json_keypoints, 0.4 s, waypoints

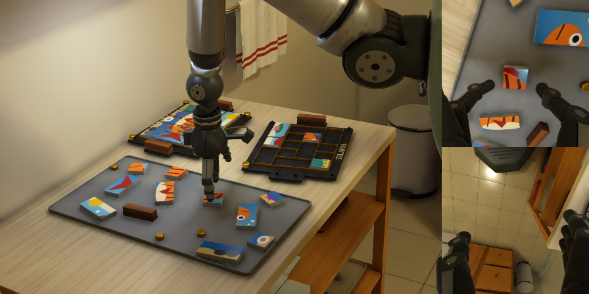R 404 72 1057, 0 0 -100, 0 100 0, 126, tips 0 -75 145, 23 74 147, 0 74 147, -23 74 147. L 166 578 900, 1 0 -100, -99 -12 -1, 59, tips 0 39 145, 23 -103 129, 0 -37 146, -23 -102 130. Base. Camera -1057 202 1632, 86 25 -45, 25 -97 -6
{"right": {"points": [404.7, 72.5, 1176.7, 404.5, -0.9, 1056.9, 404.5, 145.2, 1056.5], "thumb": [0.0, -75.3, 145.1], "index": [23.0, 73.6, 146.7], "middle": [0.0, 73.6, 146.7], "ring": [-23.0, 73.6, 146.7]}, "left": {"points": [164.7, 578.6, 1020.5, 126.7, 573.5, 900.2, 204.8, 583.1, 900.8], "thumb": [0.0, 38.9, 144.9], "index": [23.0, -102.7, 129.1], "middle": [0.0, -37.5, 146.5], "ring": [-23.0, -101.8, 129.6]}, "base": [0.0, 0.0, 0.000]}

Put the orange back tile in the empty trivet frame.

{"right": {"points": [404.7, 72.8, 1176.6, 404.6, -0.5, 1056.8, 404.5, 145.6, 1056.5]}, "left": {"points": [166.0, 581.0, 996.3, 138.5, 575.8, 876.0, 196.4, 583.5, 876.6], "thumb": [0.0, 27.4, 145.0], "index": [23.0, -101.9, 129.3], "middle": [0.0, -26.2, 146.5], "ring": [-23.0, -101.3, 130.1]}}
